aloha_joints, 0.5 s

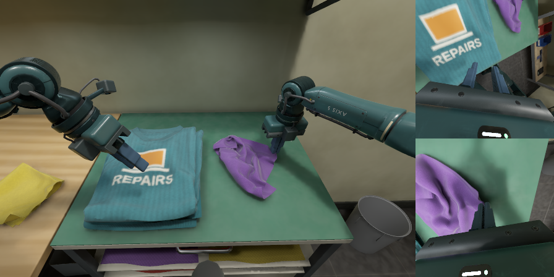R joints 79 32 -84 67 -99 82 26, 588 -214 842, 6 4 -100, 16 -99 -3, 2. L joints 89 62 -81 121 -76 70 29, 400 147 977, 8 -47 -88, -52 -77 37, 32. Torso joints 344. Base. Head 0 40. Camera 114 0 1282, 77 0 -64, 0 -100 0
[1.555, 1.074, -1.414, 2.111, -1.326, 1.229, 0.498, 0.29, 1.383, 0.562, -1.470, 1.177, -1.721, 1.435, 0.446, 0.02, 0.344, 0.000, 0.000, 0.000, 0.001, 0.698]

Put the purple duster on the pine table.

[1.555, 1.074, -1.414, 2.111, -1.326, 1.229, 0.499, 0.29, 1.424, 0.683, -1.442, 1.445, -1.705, 1.487, 0.541, 0.05, 0.345, 0.000, 0.000, 0.000, 0.000, 0.696]
